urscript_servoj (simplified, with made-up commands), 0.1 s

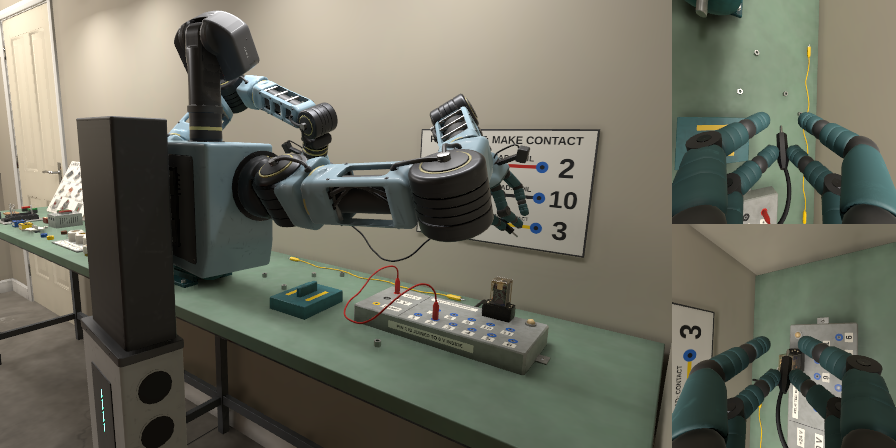R joints 125 87 -101 123 -109 97 25, 456 -432 272, 46 -34 -82, -89 -17 -43, 24, tips 19 -20 131, 19 20 131, -19 12 132, -19 -11 133. L joints 139 8 -106 110 -66 99 105, 373 57 271, 33 47 -82, 88 16 45, 24, tips 19 20 131, 19 -20 131, -19 -12 132, -19 10 133. Torso joints 683. Base. Camera -366 -806 413, 68 71 -19, 72 -69 2
right: servoj([2.1765, 1.5232, -1.7618, 2.1471, -1.9061, 1.6844, 0.4445])
right: rq_move(200)
right: set_thumb([0.019, -0.020, 0.131])
right: set_index([0.019, 0.020, 0.131])
right: set_middle([-0.019, 0.012, 0.132])
right: set_ring([-0.019, -0.011, 0.133])
left: servoj([2.4233, 0.1403, -1.8484, 1.9162, -1.1489, 1.7301, 1.8277])
left: rq_move(200)
left: set_thumb([0.019, 0.020, 0.131])
left: set_index([0.019, -0.020, 0.131])
left: set_middle([-0.019, -0.012, 0.132])
left: set_ring([-0.019, 0.010, 0.133])
set_torso([0.683])
set_base([0.000, 0.000, 0.0000])

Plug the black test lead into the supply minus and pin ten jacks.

right: servoj([2.1793, 1.5258, -1.7593, 2.1538, -1.9049, 1.6894, 0.4472])
right: set_middle([-0.019, -0.003, 0.126])
right: set_ring([-0.019, 0.005, 0.126])
left: servoj([2.4266, 0.1449, -1.8459, 1.9243, -1.1471, 1.7298, 1.8317])
left: set_middle([-0.019, 0.004, 0.126])
left: set_ring([-0.019, -0.005, 0.126])
set_base([0.024, -0.010, -0.0003])
